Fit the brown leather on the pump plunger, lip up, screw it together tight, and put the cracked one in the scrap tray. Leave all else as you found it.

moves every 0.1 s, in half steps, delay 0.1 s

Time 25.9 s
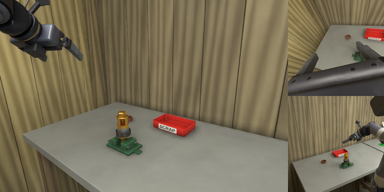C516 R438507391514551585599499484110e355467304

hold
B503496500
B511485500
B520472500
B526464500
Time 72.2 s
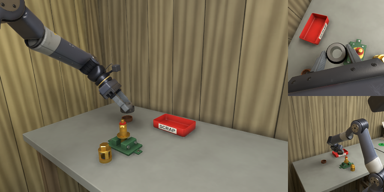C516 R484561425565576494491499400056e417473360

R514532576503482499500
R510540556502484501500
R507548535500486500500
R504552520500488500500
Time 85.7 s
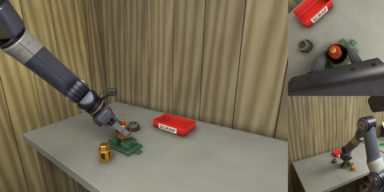C516 R480578407563574522533500406057e417469348

hold
R500502500499500502511
hold
R501500498500500500500
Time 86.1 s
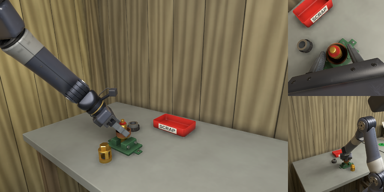C516 R480578407563575522533500406066e417469348

hold
R499492497
R498478499
R500462500
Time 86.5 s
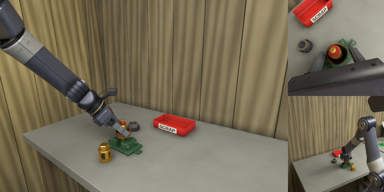C516 R480577407563575522533500406068e417469348

R500450500
R501444503
R503442508500498500500
R506450523500496500489
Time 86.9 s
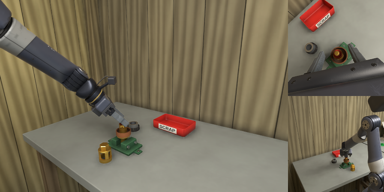C516 R480567407563575522533500406068e413466341

R510464543499496502500
R513480569499494502500
R518494591500494500500
R521504602500492500500
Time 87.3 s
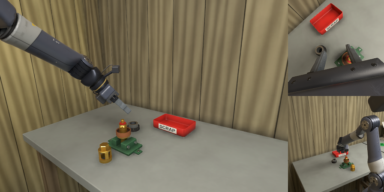C516 R483560419561575524537500407057e413467343

R521510602500492500500
R517522588502494501500
R511540568502494501500
R509558545500494500500
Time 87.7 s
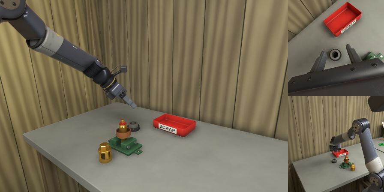C516 R486564440560576527541500409057e419473358

R506572523500494500500
R502570510502494501500
R499554502
R499532497500498500500
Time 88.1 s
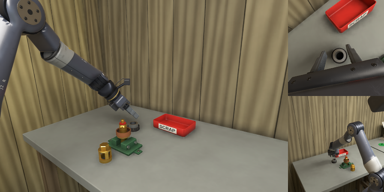C516 R487578445558576529545500411057e424480368

R499512497500498500500
hold
hold
hold
R500510496
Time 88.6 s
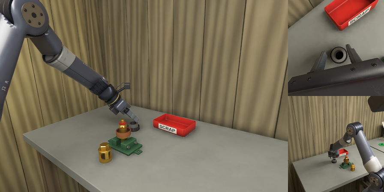C516 R487581445558576530546500411057e425481370

R500520496
R500526496
R500522496
R499514497
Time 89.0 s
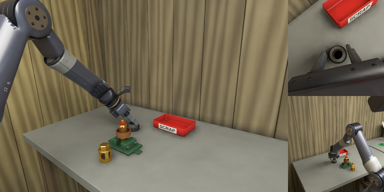C516 R487585444558576530546500411057e426482371

R499504497
hold
R499498497500500500482
hold
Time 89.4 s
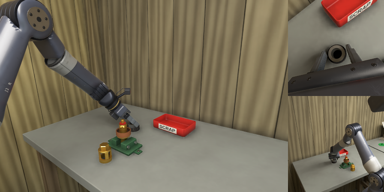C516 R487587444558576530546500411057e427483372

hold
hold
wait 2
R500490500
R500482500
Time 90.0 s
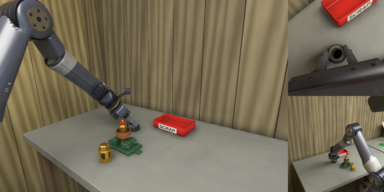C516 R487587444558576530546500411045e426483372

R501470498
R501464498
R499466497
R499476497
